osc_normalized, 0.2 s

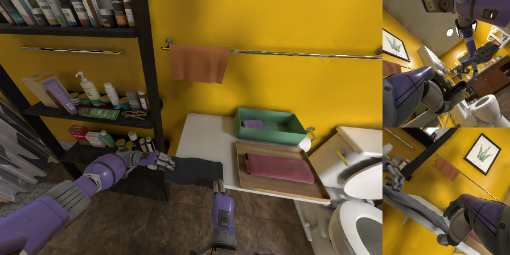R 357 -53 25, 71 1 -70, 70 0 71, 44, tips 15 17 124, 23 76 125, 6 76 125, -10 40 66. L 433 152 2, 0 -85 -53, 0 53 -85, 22, tips 15 -29 125, 24 -66 126, 6 -66 126, -10 -40 66. Base. Head 9 45. Camera 174 13 535, 70 11 -70, 16 -99 0

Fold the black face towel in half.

[0.000, 0.000, 0.000, 0.000, 0.000, 0.000, 0.08, 0.000, 0.000, 0.000, 0.000, 0.000, 0.000, 0.000, 0.000, 0.000, 0.000, 0.000, 0.000, 0.000, 0.004, 0.019, 0.000, 0.000, 0.000, 0.74, 0.000, -0.019, 0.000, 0.000, 0.014, 0.001, 0.000, 0.021, 0.001, 0.000, 0.000, 0.000, 0.000, 0.000, 0.000, 0.000, 0.000]
